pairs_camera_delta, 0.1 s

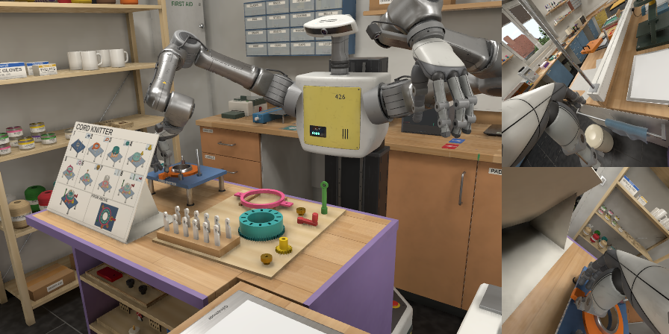R -290 2 1397, 7 94 33, -77 -16 61, 23, tips 15 31 134, 26 70 136, 7 71 136, -11 46 61. L 323 -81 769, 5 95 30, -14 -29 95, 104, tips 9 10 133, 25 -112 135, 7 -113 135, -11 -113 131. Base. Camera 1362, -5 -95 -30

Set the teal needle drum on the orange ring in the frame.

R: position x=+14 y=-5 z=-17 rotation rx=-0.3 ry=-0.1 rz=+0.3 grip=-1 thumb thumb_x=+0 thumb_y=+0 thumb_z=+0 middle middle_x=+0 middle_y=-2 middle_z=+0 ring ring_x=+0 ring_y=-1 ring_z=+6 | L: position x=+0 y=+0 z=+0 | base forward=+0 left=+0 turn_left=+0.0
